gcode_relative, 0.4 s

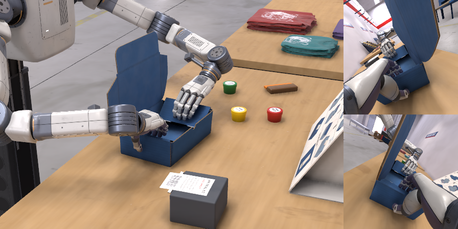R 507 -160 858, -10 39 -92, 11 92 38, 50, tips 15 15 124, 21 79 125, 5 81 125, -12 81 122, -28 82 109. L 529 62 848, -21 -33 -92, 10 93 -36, 50, tips 15 -15 124, 21 -80 125, 4 -80 125, -13 -80 122, -27 -82 109. Base. Camera 1137 -1439 1571, -36 84 -41, 92 39 0

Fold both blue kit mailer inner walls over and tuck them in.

T1 G91 G1 X-2.8 Y5.4 Z-4.9 A-10.4 B12.9 C1.8 S48.5
T1 M100 (middle) -1.0 -1.7 -0.2
T2 G91 G1 X-3.8 Y-3.0 Z3.9 A12.8 B9.2 C-1.6 S49.1
T2 M100 (middle) -1.0 0.2 0.1
